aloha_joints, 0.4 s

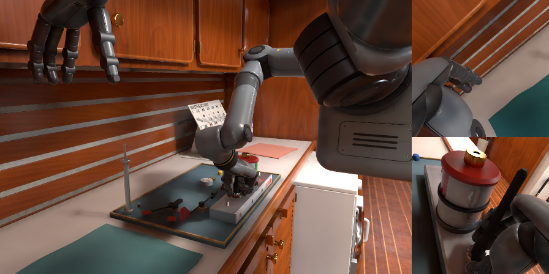R joints 91 35 -106 120 99 -97 -126, 379 -122 65, 22 -23 -95, -61 -79 5, 26, tips 16 25 123, 25 67 124, 6 67 124, -13 40 61. L joints 61 139 -39 141 114 -53 35, 428 335 397, 1 0 -100, -100 0 -1, 96, tips 17 13 122, 29 -106 123, 6 -107 125, -18 -107 121. Torso joints 762. Base. Camera 48 630 390, 49 -85 -20, -87 -50 -1
[1.058, 2.418, -0.673, 2.461, 1.996, -0.933, 0.607, 1.00, 0.017, 0.013, 0.122, 0.029, -0.106, 0.123, 0.006, -0.107, 0.125, -0.018, -0.107, 0.121, 1.584, 0.607, -1.859, 2.094, 1.720, -1.701, -2.204, 0.27, 0.016, 0.025, 0.123, 0.025, 0.067, 0.124, 0.006, 0.067, 0.124, -0.013, 0.040, 0.061, 0.762, 0.000, 0.000, 0.000]

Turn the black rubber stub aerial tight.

[1.060, 2.420, -0.673, 2.464, 1.997, -0.933, 0.607, 1.00, 0.017, 0.013, 0.122, 0.029, -0.106, 0.123, 0.006, -0.107, 0.125, -0.018, -0.107, 0.121, 1.599, 0.607, -1.888, 2.149, 1.642, -1.704, -2.274, 0.18, 0.017, 0.034, 0.121, 0.025, 0.062, 0.123, 0.006, 0.063, 0.123, -0.013, 0.040, 0.066, 0.762, 0.000, 0.000, 0.000]
